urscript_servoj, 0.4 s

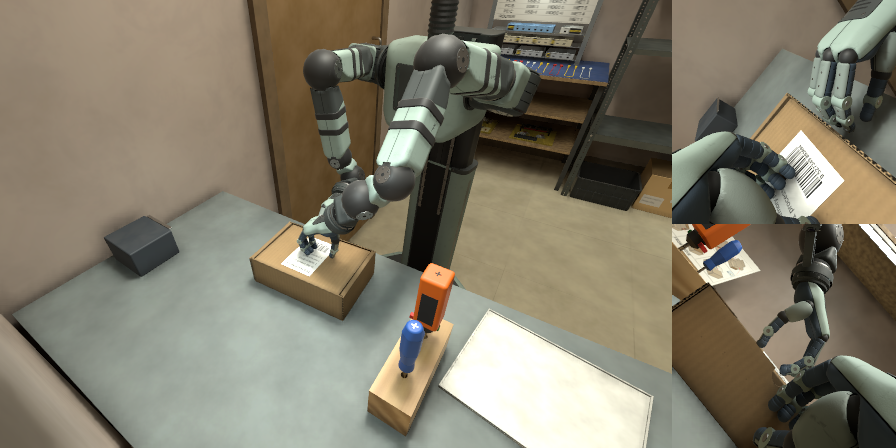R joints 104 -17 13 115 -20 89 -30, 475 18 848, 62 24 -75, 69 29 66, 16, tips 13 25 105, 17 54 105, 3 54 105, -10 53 102. L joints 115 -7 -15 76 -55 -15 -45, 552 77 886, -2 -2 -100, -27 96 -2, 36, tips 12 -15 105, 18 -64 105, 3 -64 105, -11 -64 102. Torso joints 725. Base. Camera 922 507 1391, -55 -57 -61, -71 70 -2
servoj([1.8193, -0.2965, 0.2341, 1.9987, -0.3495, 1.5597, -0.5252]) # right
rq_move(204) # right
set_thumb([0.013, 0.025, 0.105]) # right
set_index([0.017, 0.054, 0.105]) # right
set_middle([0.003, 0.054, 0.105]) # right
set_ring([-0.010, 0.053, 0.102]) # right
servoj([2.0055, -0.1277, -0.2559, 1.3307, -0.9616, -0.2598, -0.7839]) # left
rq_move(141) # left
set_thumb([0.012, -0.015, 0.105]) # left
set_index([0.018, -0.064, 0.105]) # left
set_middle([0.003, -0.064, 0.105]) # left
set_ring([-0.011, -0.064, 0.102]) # left
set_torso([0.725])
set_base([0.000, 0.000, 0.0000])

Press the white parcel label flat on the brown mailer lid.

servoj([1.8201, -0.2952, 0.2347, 1.9984, -0.3495, 1.5577, -0.5258]) # right
set_middle([0.003, 0.055, 0.106]) # right
set_ring([-0.010, 0.054, 0.103]) # right
servoj([2.0569, -0.1827, -0.2628, 1.4898, -0.9586, -0.1842, -0.8344]) # left
rq_move(137) # left
set_thumb([0.013, -0.015, 0.105]) # left
set_index([0.017, -0.063, 0.105]) # left
set_middle([0.005, -0.067, 0.107]) # left
